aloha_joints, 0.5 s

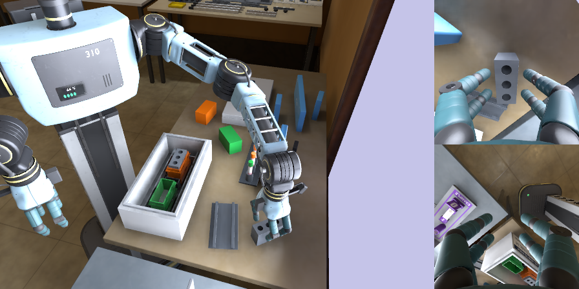R joints 84 64 -82 132 90 -94 -109, 361 -201 189, 0 0 -100, -100 6 0, 41, tips 19 -29 131, 19 29 131, -19 29 131, -19 -29 131. L joints 73 26 -80 50 -103 82 9, 607 239 57, 0 0 -100, 97 -24 0, 48, tips 19 32 130, 19 -32 131, -19 -32 131, -19 32 131. Torso joints 711. Base. Camera 878 -134 735, -60 45 -66, 60 80 0
[1.277, 0.458, -1.404, 0.868, -1.793, 1.427, 0.165, 0.43, 0.019, 0.032, 0.130, 0.019, -0.032, 0.131, -0.019, -0.032, 0.131, -0.019, 0.032, 0.131, 1.468, 1.119, -1.422, 2.297, 1.575, -1.639, -1.907, 0.37, 0.019, -0.029, 0.131, 0.019, 0.029, 0.131, -0.019, 0.029, 0.131, -0.019, -0.029, 0.131, 0.711, 0.000, 0.000, 0.000]

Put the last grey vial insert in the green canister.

[1.276, 0.453, -1.404, 0.857, -1.794, 1.424, 0.169, 0.14, 0.019, 0.019, 0.131, 0.019, -0.018, 0.131, -0.019, -0.018, 0.131, -0.019, 0.020, 0.131, 1.468, 1.118, -1.423, 2.297, 1.575, -1.639, -1.907, 0.37, 0.019, -0.029, 0.131, 0.019, 0.029, 0.131, -0.019, 0.029, 0.131, -0.019, -0.029, 0.131, 0.711, 0.000, 0.000, 0.000]
